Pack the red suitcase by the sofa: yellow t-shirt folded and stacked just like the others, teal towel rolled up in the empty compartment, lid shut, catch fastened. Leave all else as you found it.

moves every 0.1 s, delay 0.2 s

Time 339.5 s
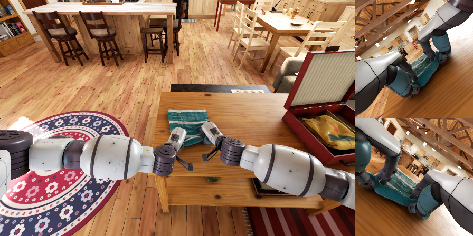C545 R540658381491589546478454586010t521537654i531567656m506570655e648601273 L510660370509589546478546414009t522461654i530431656m505432655e388590308 E500545

Ri499496499m500493499 Lt500482495i499511496m501505497
Lt502469490i499518492m501508495
Rt502516496i499488495m501496497 Lt504460484i498525488m501511493
Rt503529491i499479491m501492495 Lt503462484
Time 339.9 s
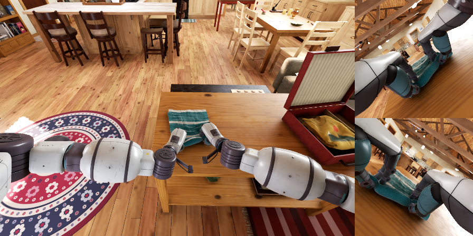C545 R540658381491588547478453585009t521537653i530567656m506565655e648601273 L510659370509588547478547415007t522462654i530433655m506436655e388590308 E500545

Rt505539485i499473487m501489493
R500501501499500500500 Li497524489
R499500500497500500500 L500499500498501500500
R499497499495500500500 L500497500495501500500t503463485
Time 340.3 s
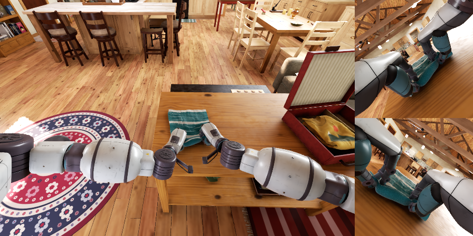C545 R540658381491588547478453585004t521540653i530564655m506563654e648601273 L510660370509588547478547415002t523458654i531434655m506437654e388590308 E500545

R499494497492500500500i499473488 L500495501491500500500t503462484i498525488m501511494
R499493496489500500500t505537486 L501494502488500500500e500483509
R500493496486500500500m501489494 L501494503486500500500e501479512
R501495496484500500500t505538485m501488495 L500494503485500500500e501477512
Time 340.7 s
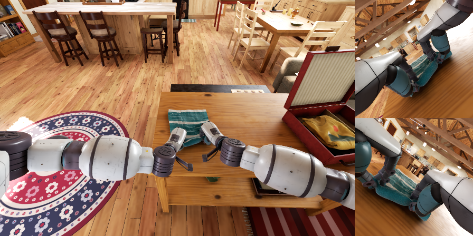C545 R539657379491591540478459589003t521540653i529564655m505563654e648597276 L510658370509592539477540411002t523458654i530434655m506437654e387586309 E500545

R500496495483500500500t505539485 L500496503483500500500
R500496495483500500500 L500495504483500500500
R500497495483500500500t505540484m503489494 L500497503483500500500
R500497496483500500500t505541484m503488494e497483517 L500498503483500501500
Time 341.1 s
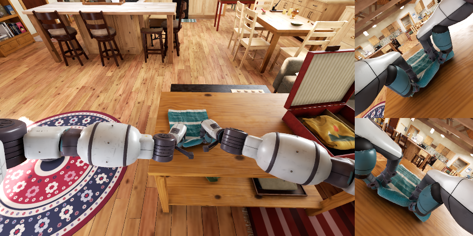C545 R539655376491598519478479595003t521539654i530563655m504561654e648590282 L510657370509598519477521405002t523459654i530435655m506437653e388578314 E500545

R500498497483500500500e495484518 L500498503483500501500
R500499499483500500500 L500498504483500500500i498524489
R500500501483500500500 L500499503483500500500
R499499503483500500500 L500499505484500500500e508485510
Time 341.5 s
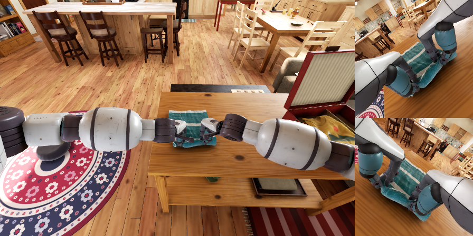C545 R539655374491600497478501598002t521538654i530562655m504560654e647585289 L510656370508600497477499403002t523459654i530435655m506437653e390572317 E500545

R500499505484500500500 L500499505484500500500
R501500505484500500500 L500500506483500500500
R500501506483500500500 L500500506483500500500
R500501506483500500500 L500500507483500500500m500510496
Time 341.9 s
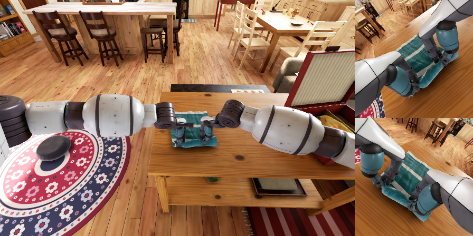C545 R539655374491596475478523595002t521538654i530562655m504560654e642582295 L510656371509596475477477405002t523459654i531436655m506438653e394567321 E500545

R499501506483500500500e483496520 L500501507483500500500
R500501507484500500500 L500501507484500500500i497523489
R501501507484500500500 L500501508484500500500t503460483i497524489m502510495
R500502507484500500500 L500502507484500501500e520503509
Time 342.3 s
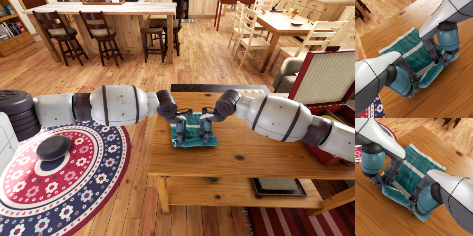C545 R539655375491588453478544587002t521538654i530561655m504559654e636581303 L510656373509588453477456413001t522460654i531437655m505439653e399566324 E500545

R501503508484500500500 L500503508483500501500t503459483e523504509
R500503509484500500500 L500503508484500500500e523506508
R500503509486500500500t505543483 L500503509486500500500
R499502507489500500500 L500503507489500500500
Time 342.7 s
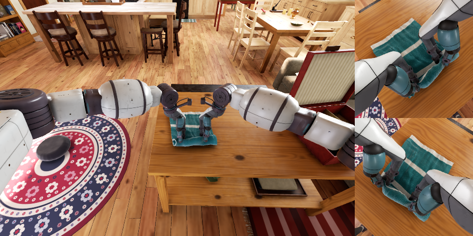C545 R539655377491577437478560577002t521537655i530561654m504559654e629582308 L510656374508577437478440423001t523460654i531438655m508439653e405568327 E500545

R500502505492500500500 L500502504492500500500
R501501503495499500500 L500502503495500500500
hold
L500500500
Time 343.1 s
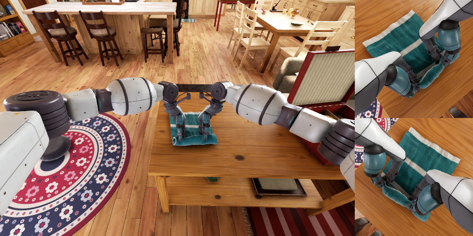C545 R539655379490565425478572565002t521537655i530561654m504559653e620583314 L510656377509565424477427435001t523461655i531439654m508440653e413571329 E500545

hold
hold
R500500501 L500500502
R500500503 L500500503
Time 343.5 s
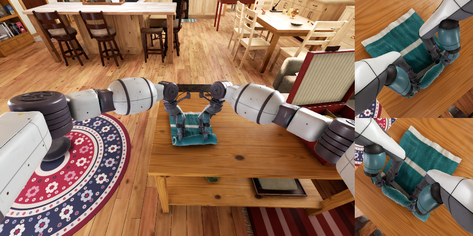C545 R539655380491564424477573565002t521537655i530561654m504559653e620583315 L510656377509564424477427436001t523461655i531439654m508440653e414571329 E500545

R500500505501500500500 L500500505501500500500
R500500506502500500500 L500501506502500500500
R500500507503500500500 L500500508503500500500
R500500507 L500500508503500500500
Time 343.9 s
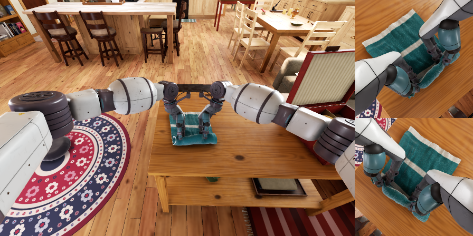C545 R539656381491565425477572565002t521537655i530561654m504559653e619583315 L510656378509565424477427435001t523461655i531439654m508440653e414571329 E500545

R500501507502500500500 L500500508503500500500
R500501508503500500500 L500501508
R501501507 L500500508502501500500
R501500506502500500500 L500500506502500500500
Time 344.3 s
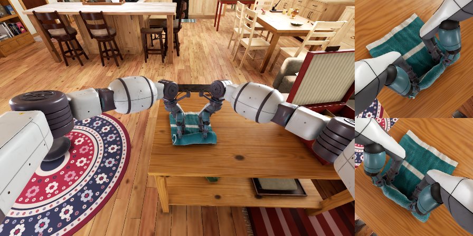C545 R539656384491568427477570568002t521537655i530561654m504559653e619583315 L510657382509568427477430432001t523461655i531439654m508440653e415571330 E500545

R500500504 L501500504502500500500
R499500503501500500500 L500500503
L500500502
hold
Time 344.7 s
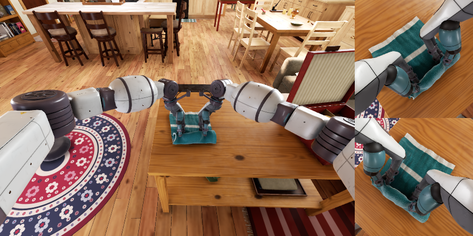C545 R539656386491569429477568569002t521537655i530561654m504559653e618583316 L510657384509570429477432431001t523461655i531439654m508440653e416571330 E500545

R500500500
hold
hold
R500499498502500500500 L500500498502500500500
R500499496504500500500 L500499496504500500500
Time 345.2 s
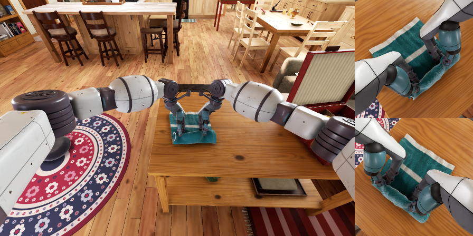C545 R539656387491570429477568570002t521537655i530561654m504559653e618583316 L510657385509570429477432430001t523461655i531439654m508440653e416571330 E500545

R500498493506500500500 L500498493506500500500e488492498
R500498491507500500500 L500497492507500500500m499510495
R500497490508500500500 L500497490509500500500
R500499489509500500500e521496487 L500499488510500500500
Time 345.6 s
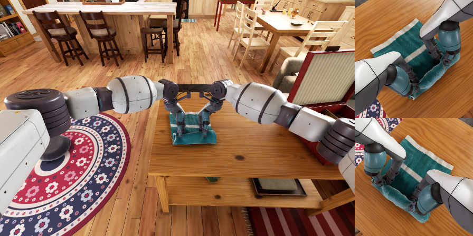C545 R539656385491575434478563575002t521538655i530561654m504559654e623582313 L510657383509575434478437426001t523460654i531438655m507439653e411568329 E500545

R500498489511500500500 L499499488511500500500t504458483i497523489
R500499488512501500500 L500499488511500500500
R500499487512501500500 L500500488512500500500m501511495
R500501487512500500500 L500501488512500500500i497525488
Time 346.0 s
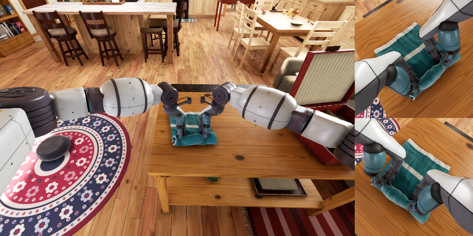C545 R539655381491584446478551583002t521538655i530561654m504560654e631581307 L510656378508584446478449417001t523459654i531437655m506439653e404566326 E500545

R500501489511500500500 L500502489511500500500t503458482e486496494
R500502491510500500500 L500501491510500499500e489496495
R500501494507500500500 L500501494507500500500
R500501496505500500500 L500501496505500500500
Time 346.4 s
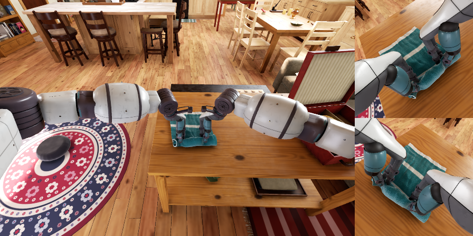C545 R539656377491591460478538590002t521538654i530562655m504560654e638581301 L510657375509591460478463410000t522459654i530437655m504440654e398565324 E500545

hold
L500501499m503511494
R500500500 L500500500
hold
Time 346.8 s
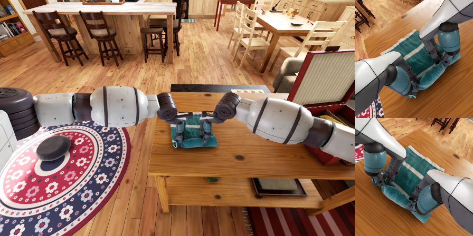C545 R539656376491593464478534592002t521538654i530562655m504560654e639581299 L510657374509593464478467408000t522458654i530437655m504439654e397565323 E500545

hold
R500500501504500500500t504537486i499480491m502493495 L500500501504500500500t503463485i498522490m502508495
R500500502507500500500t502519493i500498497m501507498 L500500502507500500500t501483493i499504497m501494499
R501500502508500500500t501497498i500518500m500517500 L499500502508500500500t499505498i499483500m501479501
R501499502507500500500t501488499i501524499m501520500 L500499502507500500500t499514499i499476499m500475501
R500499503506500500500t501484500i500523499m502519500 L500500503506500500500t499518500i499477498m502478500
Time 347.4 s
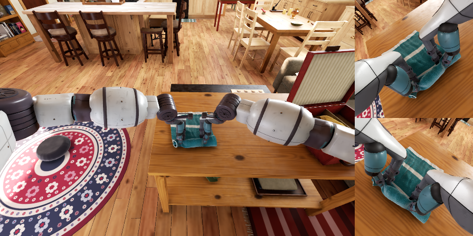C545 R539657377491595469478528593004t521541654i530566655m505565654e641582297 L510657375508595470477472407003t522457654i530434656m505435654e396565323 E500545

R500500504505500500500m501515500 L501500503505500500500t500513501i500486499m501488500
R500500504506500500500t500496500i500504500m501508501 L500500504506500500500t500504500i500496500m501497500
R500499504508500500500m500503501 L500499504508500500500i500501501
R500498503510500500500t500501500i500498500 L499498503510500500500
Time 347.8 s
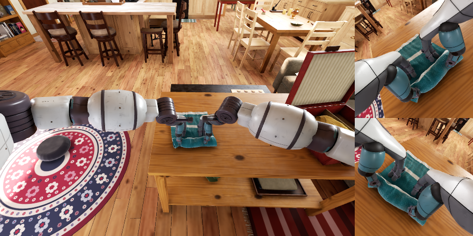C545 R539656378491597476478521595040t522527653i530590654m506586654e642582296 L510657376508597476478479405042t521473653i529411654m506411654e395566322 E500545

R500497502511500500500 L500496502511500500500e495502496
R500496501510500500500t500501500 L500495502510500500500e495501497
R501494501508500500500 L500494502508500500500
R500493500505500500500e505497497 L499493500505500500500
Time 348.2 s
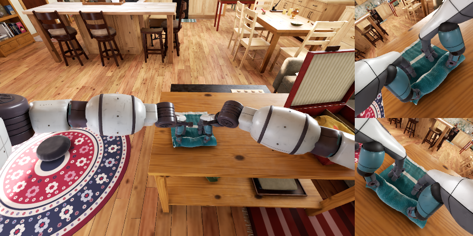C545 R539656380491599490478507597041t522527653i530589654m506589655e644584293 L510657378508599491477493403041t522473653i529411655m506412654e393567321 E500545

R500489501504500500500 L500490500503500499500
R500487500 L500487500502500500500
R500488499 L500488500501500500500
R501491500 L500491500
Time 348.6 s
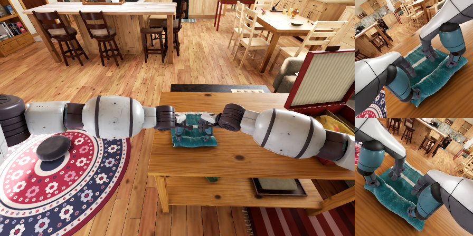C545 R539652381491600498478500598041t522527653i530589654m506589655e646582291 L510653378509600497477499403041t522473653i529412655m506412654e391567320 E500545

hold
R500500500
L500500500
hold
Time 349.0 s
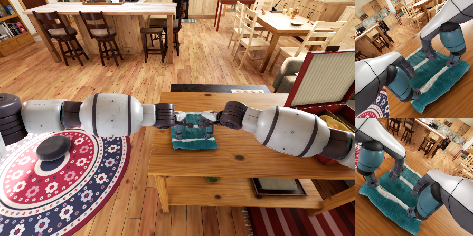C545 R540649381491600498478500598041t522527653i530589654m506589655e646582291 L510650379509600498478500403041t522473653i529412655m506412654e391566320 E500545

R500500497501500500500 L500500497501500500500
R501500493503500499500 L499500493503500501500
R503501486506501499500 L497501487506499501500e495504496
R504501480508502499500 L496501482508498501500e493507493
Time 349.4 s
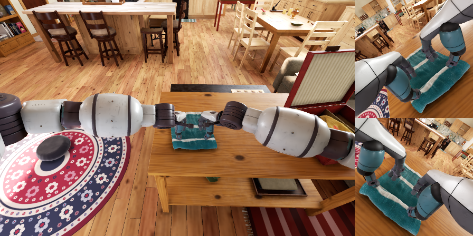C545 R540649379492600499478499598041t522527653i530589654m506589655e647582290 L510650377508600499477501403041t522473653i529412655m506412654e390566319 E500545

R505502474510502498500 L495503476510498501500e492512491
R506502471512502498500 L495502473512498502500e492516490
R506504469513502498500 L494504471513498502500e493518490
R507503469513502498500 L494503471513497502500e495519490
